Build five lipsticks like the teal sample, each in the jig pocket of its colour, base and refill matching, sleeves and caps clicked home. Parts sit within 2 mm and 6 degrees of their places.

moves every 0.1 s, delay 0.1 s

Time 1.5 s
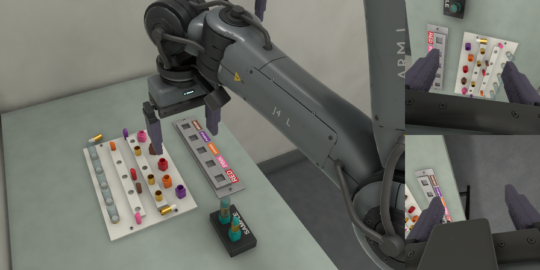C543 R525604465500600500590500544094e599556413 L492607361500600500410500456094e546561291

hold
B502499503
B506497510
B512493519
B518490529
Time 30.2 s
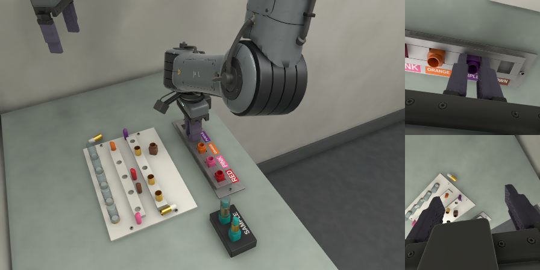C543 R416604446500600500512500599094e500556480 L493662422500600500458500591019e520567349

hold
L500500500500500500511
hold
hold
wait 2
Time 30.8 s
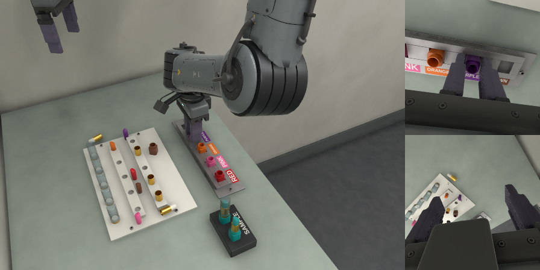C543 R416604446500600500512500599094e500556480 L493662422500600500458500591030e520567349

hold
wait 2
L498488499500502500500
L494477497500505500500e509500497
L480479491500513500500
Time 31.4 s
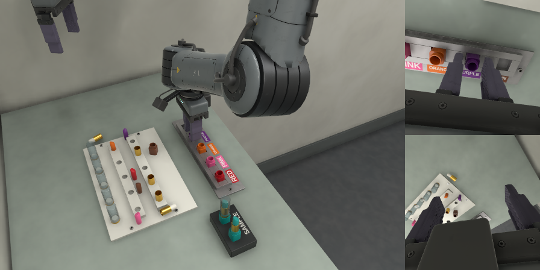C543 R416604446500600500512500599094e500556480 L492658422500600500460500592030e520567348

L467487485500523499500
L453493480500530499500
L451498479500533499500
L461500483500526500500
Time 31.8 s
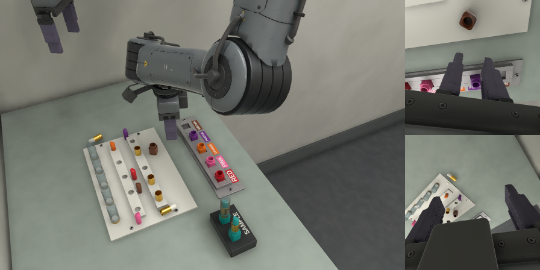C543 R416604446500600500512500599094e500556480 L476653415501600500496500600030e514565347

L476500489500517500500
L490500495500508499500
L497500499
hold
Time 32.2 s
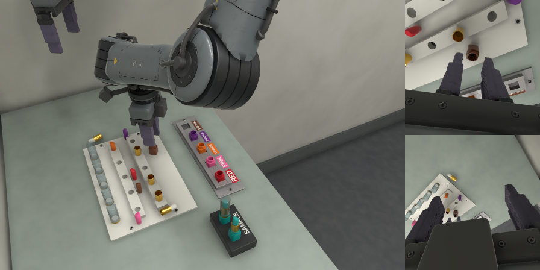C543 R416604446500600500512500599094e500556480 L467653411501600500518500598030e503562347

hold
L500509500500500501500
L500518500500501501500
L500519500500502500500
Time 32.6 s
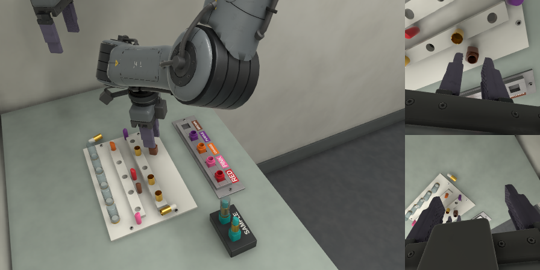C543 R416604446500600500512500599094e500556480 L467656411501600500518500598030e503562347

L500515500500502500470
L500509500500502500500
L501505500
hold
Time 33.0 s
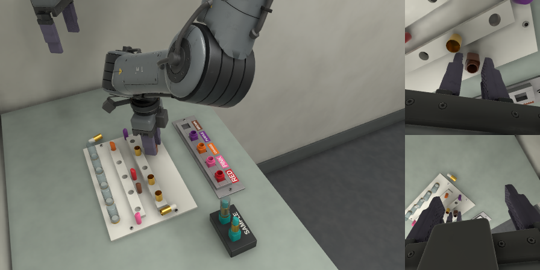C543 R416604446500600500512500599094e500556480 L467662411501600500521500598030e502562348

hold
hold
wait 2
L505490506499495501500
L512482513498489501500
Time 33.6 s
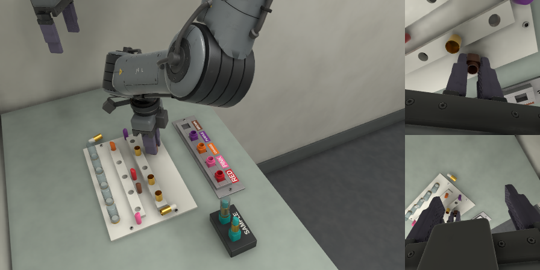C543 R416604446500600500512500599094e500556480 L467662411501600500521500598019e502562349

L522487525497481502500
L529496535496473503500e528516524
L533500539495470504500
L532500537495470504500
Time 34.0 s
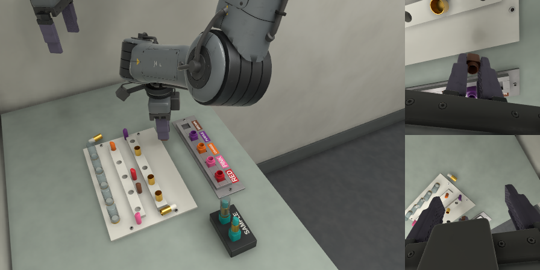C543 R416604446500600500512500599094e500556480 L476657421499600496493504600019e511567354

L524502527496477504500
L515505516498486503500
L506504507
hold
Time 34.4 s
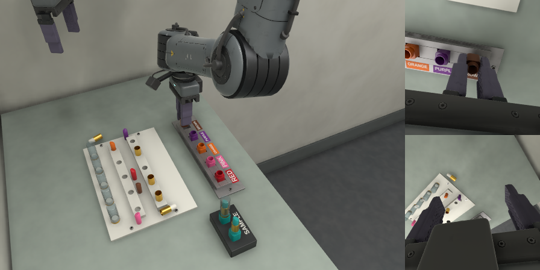C543 R417604446500600500512500599094e500556480 L487658433496599489459509591019e517570363

L500500500500500500500
L500500500
hold
L500502500500500499500
L500505500
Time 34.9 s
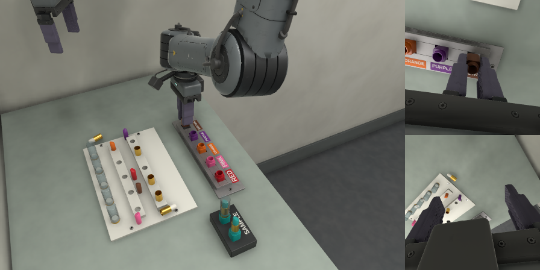C543 R416604446500600500512500599094e500556480 L487658434496599489458508590019e517570363

L501504502501500499500
L501502504
L501502502
L500502501502500499500
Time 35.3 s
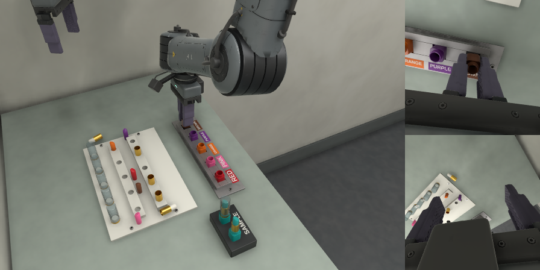C543 R416604446500600500512500599094e500556480 L488660434497599489458509590019e517570365

L500504501505500499500
L500504500506500498500
L499504500506500498500
L499503500505500498500
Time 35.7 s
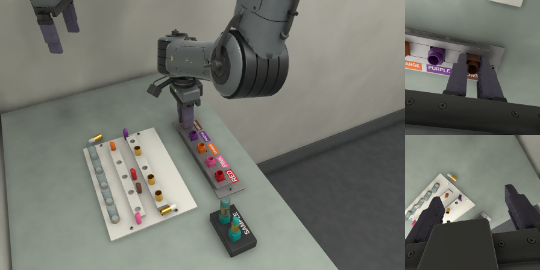C543 R416604446500600500512500599094e500556480 L488661434500600496458504591019e517570363

L499502500504500499500
hold
L500500500
hold
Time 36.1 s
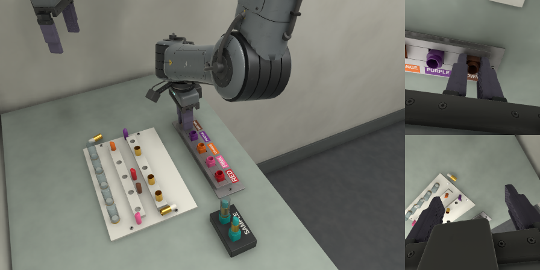C543 R416604446500600500512500599094e500556480 L487662434501600500458500591019e517570361

L500500500500500500510
L500500500500500500506
hold
hold
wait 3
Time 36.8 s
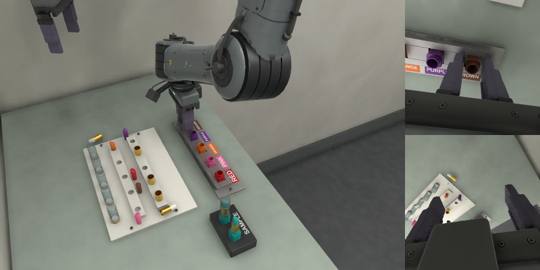C543 R416604446500600500512500599094e500556480 L488662434501600500458500591029e517570361

hold
hold
hold
hold
L498487499
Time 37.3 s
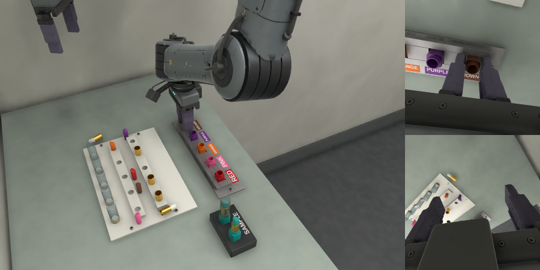C543 R416604446500600500512500599094e500556480 L488662434501600500458500591025e517570361

L495475495
L486474485
L475480475
L465489466
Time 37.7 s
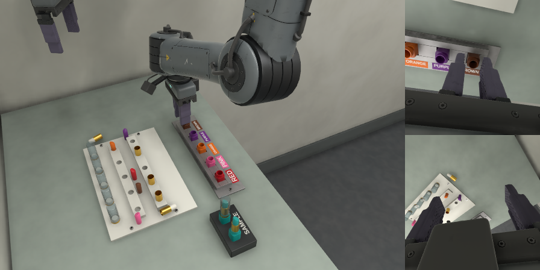C543 R417604446500600500512500599094e500556480 L485654431501600501458500591025e521570359

L459497460
L457500458499500500500e487496491
L460500462
L472500473
